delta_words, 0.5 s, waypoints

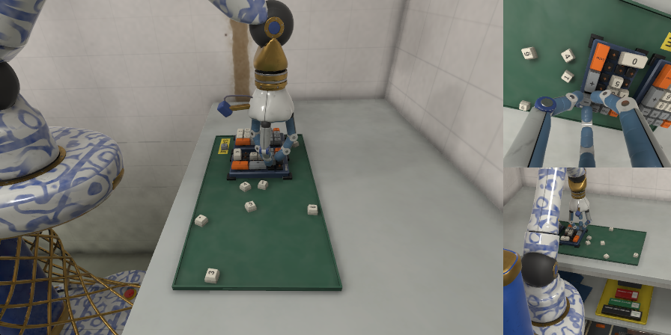R 30 315 537, 0 100 -1, 28 1 96, 15, tips 0 -15 147, 13 7 147, -15 8 146. Base. Camera 372, -2 54 84, 100 3 0

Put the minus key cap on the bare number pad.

R up 3 cw 1 open 7t500496500i504503500m497502500 B500500500
